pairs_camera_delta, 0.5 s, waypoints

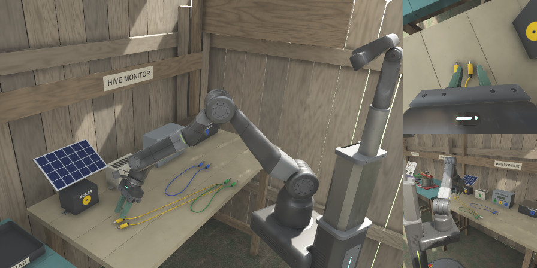R -315 307 1258, -43 90 6, -61 -34 71, 34. Base. Camera 841, 4 -92 -40

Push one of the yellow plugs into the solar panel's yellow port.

position x=-2 y=+24 z=+10 rotation rx=+0.0 ry=+0.2 rz=+0.1 | base forward=+0 left=+0 turn_left=+0.0
